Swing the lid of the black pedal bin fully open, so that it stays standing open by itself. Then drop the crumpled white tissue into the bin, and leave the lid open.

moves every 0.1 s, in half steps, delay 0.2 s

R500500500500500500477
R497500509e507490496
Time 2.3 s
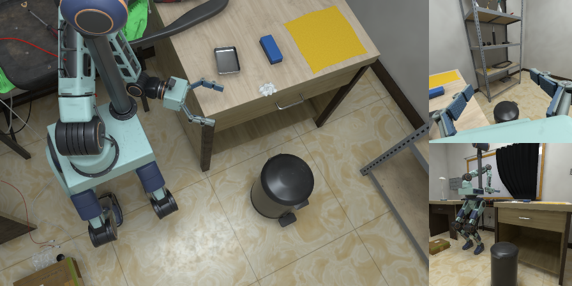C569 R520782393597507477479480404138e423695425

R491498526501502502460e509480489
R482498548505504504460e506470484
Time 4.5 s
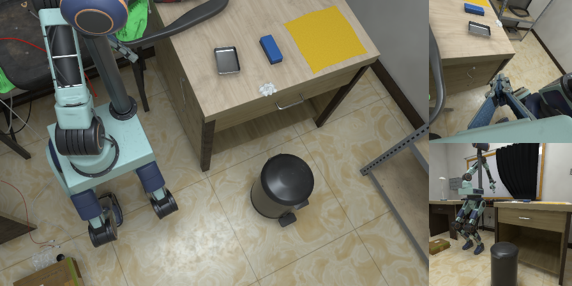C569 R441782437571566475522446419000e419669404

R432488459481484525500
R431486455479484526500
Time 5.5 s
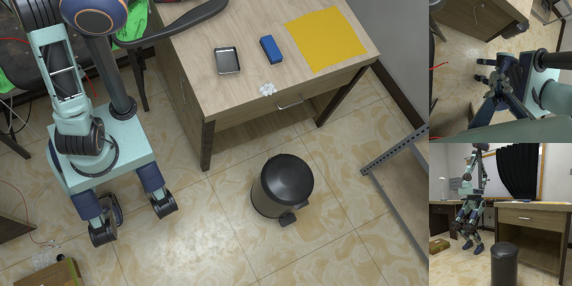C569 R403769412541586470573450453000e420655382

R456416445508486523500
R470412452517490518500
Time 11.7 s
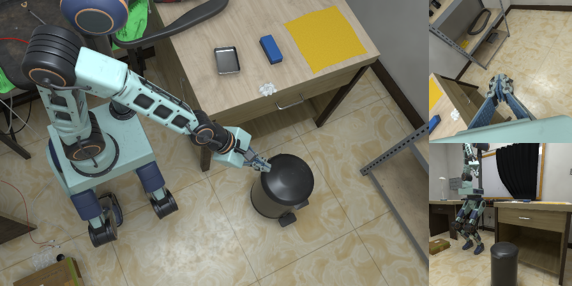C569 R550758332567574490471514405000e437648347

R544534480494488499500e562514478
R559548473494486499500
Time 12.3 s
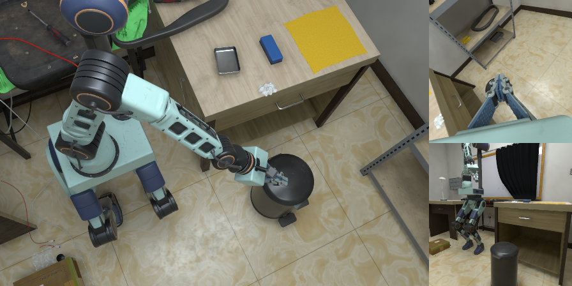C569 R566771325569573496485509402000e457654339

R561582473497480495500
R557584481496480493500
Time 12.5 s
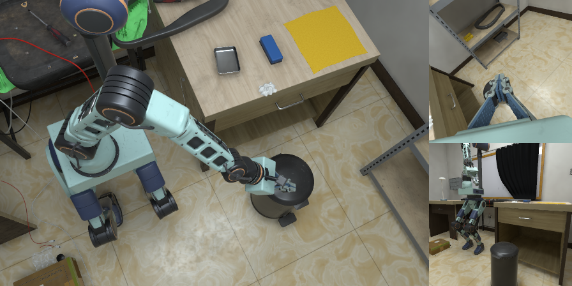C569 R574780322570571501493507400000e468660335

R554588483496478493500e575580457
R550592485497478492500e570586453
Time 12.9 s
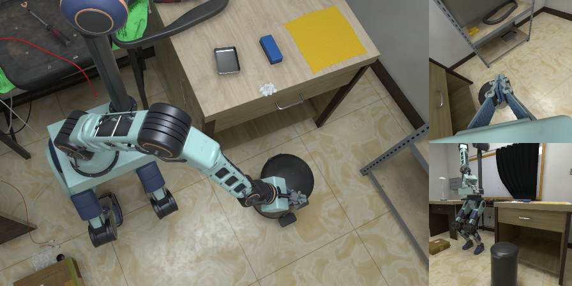C569 R587798318572569510510505401000e486676324

R532604500498480489500
R526606502499478491500
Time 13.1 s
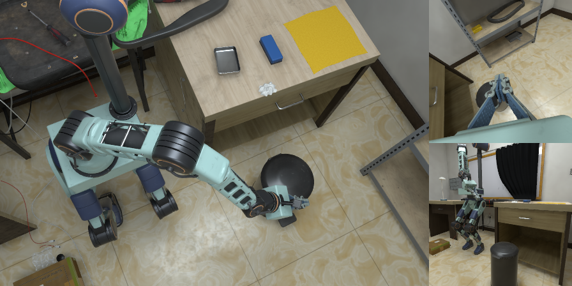C569 R591809317573566516517504402000e493685319

R518606509501478490500
R512604514499480488500
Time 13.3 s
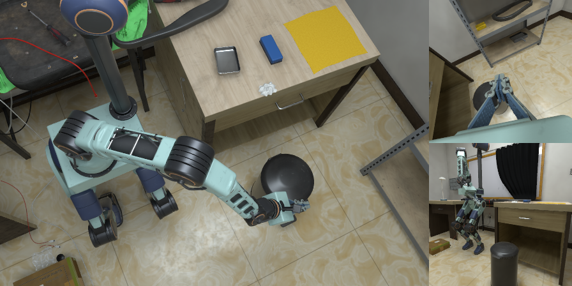C569 R595820317574564521525503403000e498697316

R502600518499482488500
R498592518499484488500
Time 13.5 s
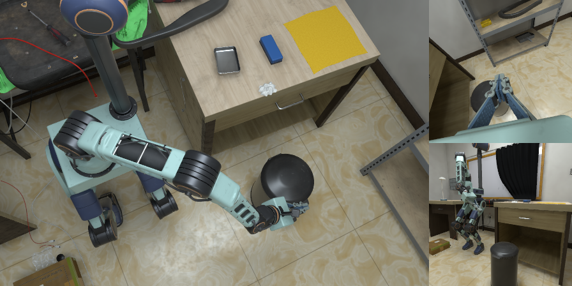C569 R597831318574561528533503406000e502709312

R494574516499486491500
R496548512501492494500
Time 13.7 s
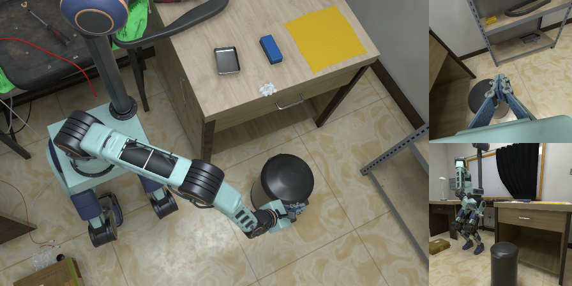C569 R597842320575557533539501408000e505721310

R497522507501496497500
R498508504
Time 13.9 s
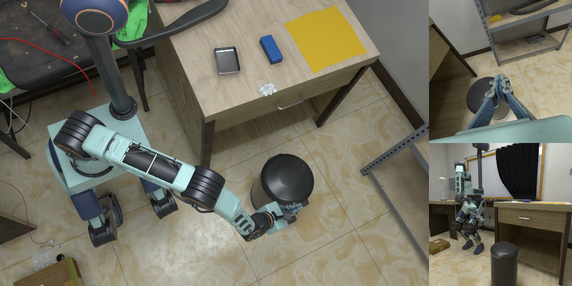C569 R596849322575555536544500410000e506730309

hold
hold
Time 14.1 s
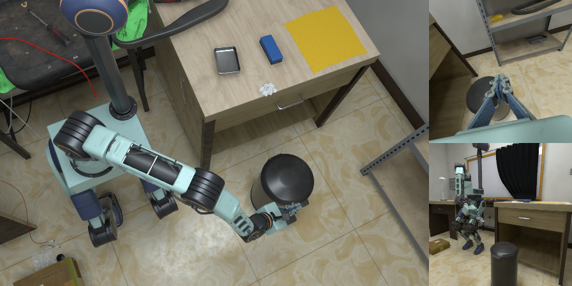C569 R596851322575554538545500410000e506734309

hold
R500504500
R500512500e498510497
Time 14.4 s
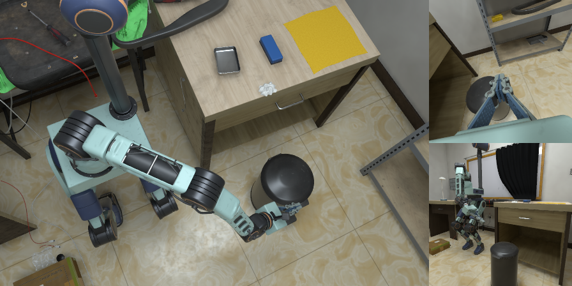C569 R596851322575554537544500410000e506734309

R500522500e498520497
R500530500e499530498
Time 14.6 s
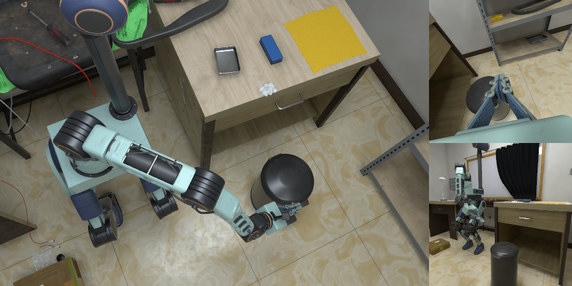C569 R596851322575554537544500410000e506734309

R500538500e500538500
R500546500e500546500
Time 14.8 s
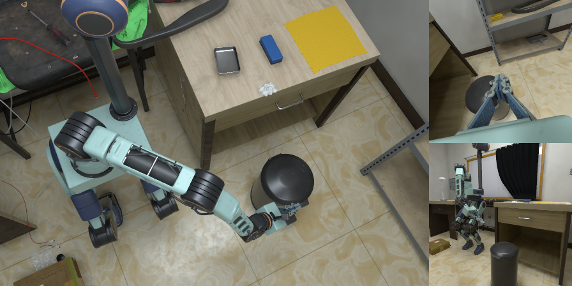C569 R596854322575554537544500410000e506736309

R500550500e500550500
R500548500e500548500
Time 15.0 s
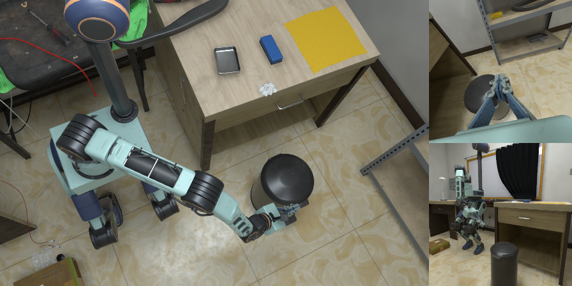C569 R596858322575554537545500410000e506741309

R500546500e500546500
R500542500e500542500
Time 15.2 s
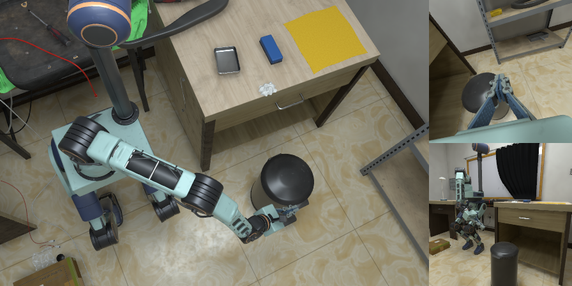C569 R596863322575554537545500410000e506746309

R500540500e500540500
R500542500e500542500
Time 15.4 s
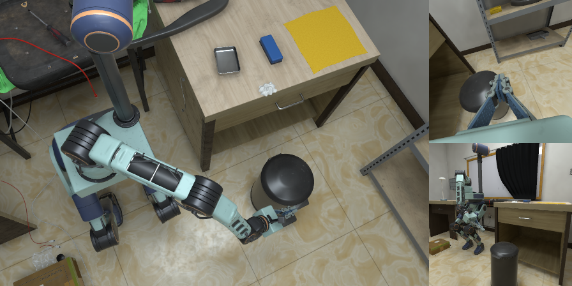C569 R596868322575554537545500410000e506751309

R500544500e500544500
R500544500e500544500
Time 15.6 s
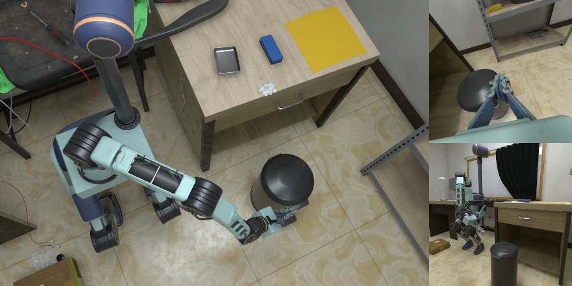C569 R596873322575554537544500410000e506756309

R500544500e500544500
R500542500e500542500
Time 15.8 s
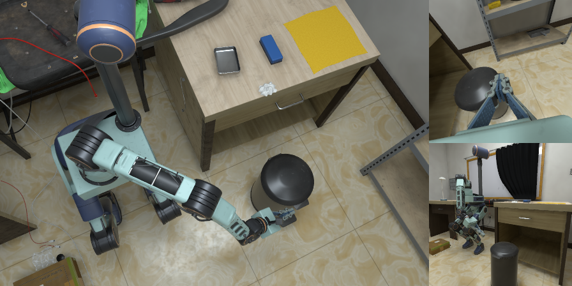C569 R596878322575554537544500410000e506761309

R500544500e500544500
R500544500e500544500
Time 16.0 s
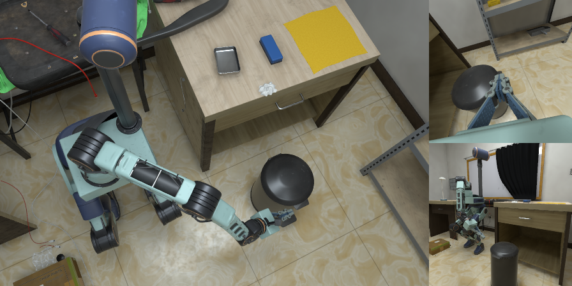C569 R596883322575554537545500410000e506766309

R500540500e500540500
R500540500e500542500
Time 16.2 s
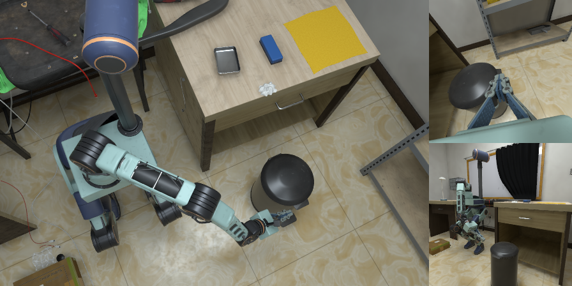C569 R596887322575554537544500410000e506771309

R500546500e500546500
R500548500e501548502
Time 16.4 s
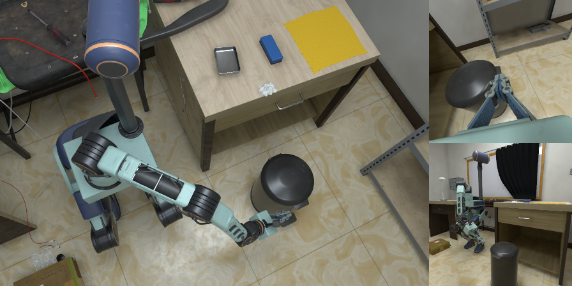C569 R596892322575554537545500410000e506775309

R500542500e500542500
R500540500e500540500
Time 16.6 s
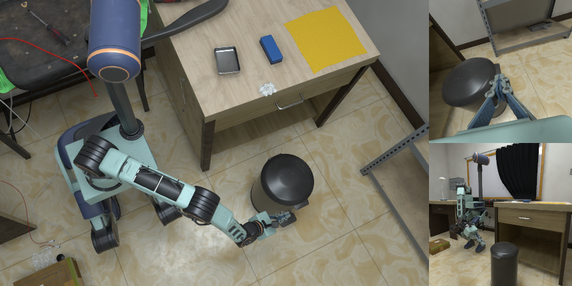C569 R596897322575554537545500410000e506780309

R499538498e500538500
R500538500e500538500
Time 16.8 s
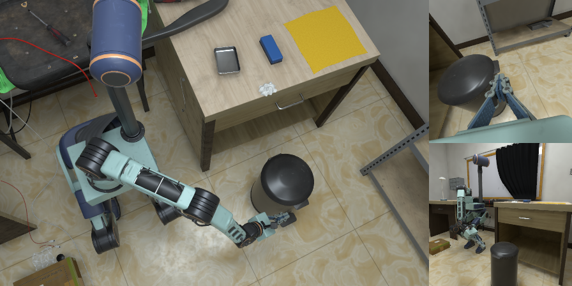C569 R596902322575554537545500410000e506785309

R500536500e500536500
R500532500e500532500
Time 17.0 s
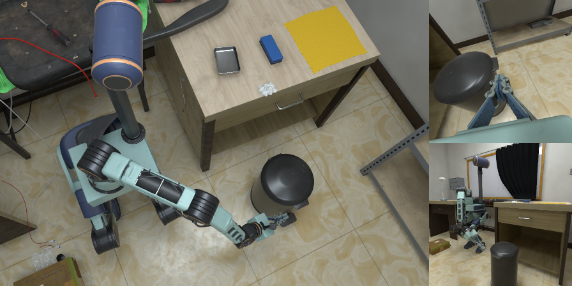C569 R596906322575554537545500410000e506789309

R500520500e500522500
R500512500
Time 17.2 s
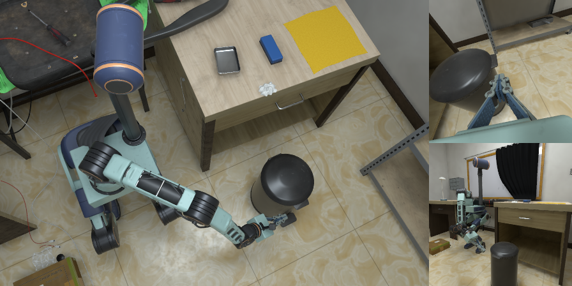C569 R596910322575554537544500410000e506793309

R500504500
hold
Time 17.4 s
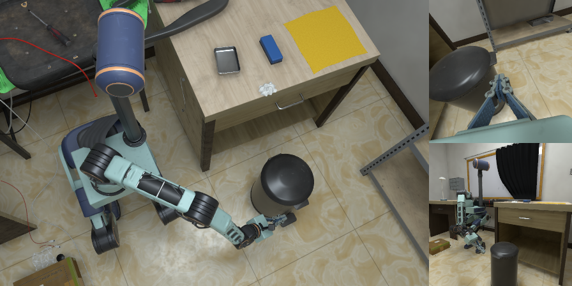C569 R596913322575554537544500410000e506796309

hold
hold
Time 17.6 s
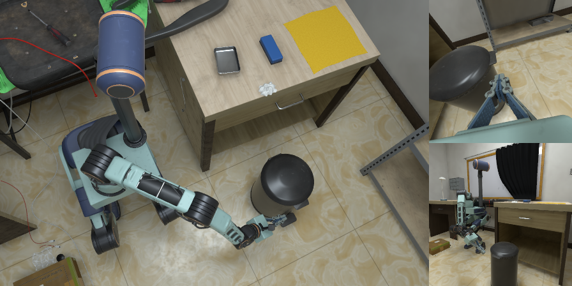C569 R596913322575554537544500410000e506796309

hold
R509512506
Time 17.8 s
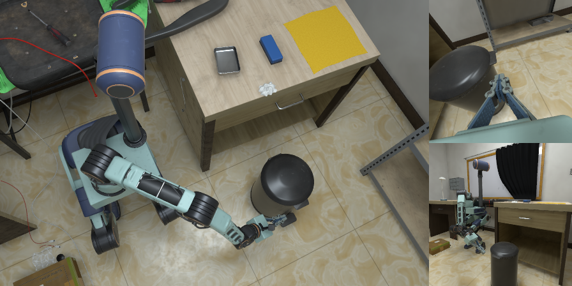C569 R596913322575554537544500410000e506796309

R520524515
R535538527
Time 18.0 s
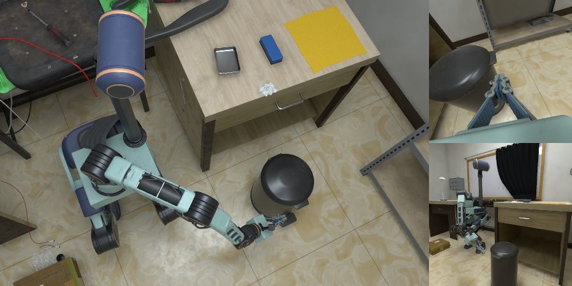C569 R596913322575554537544500410000e506796309

R546542532
R547536534
